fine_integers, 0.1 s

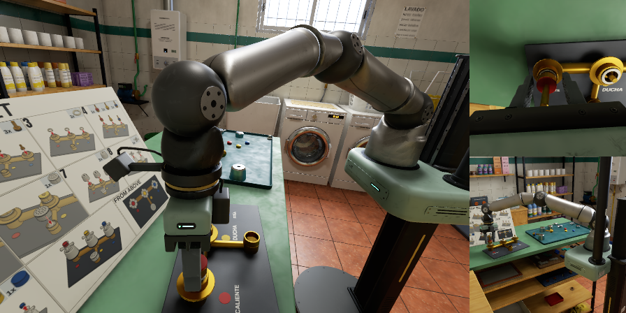R 607 428 947, -5 6 -100, 3 -100 -6, 45. Base. Camera 578 654 1210, -5 -92 -39, -100 2 8
60727,42823,94665,-30814,-554,712,4492,0,0,0

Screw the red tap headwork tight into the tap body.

60670,42892,94669,-31356,-1935,-6,492,-16,3,-2
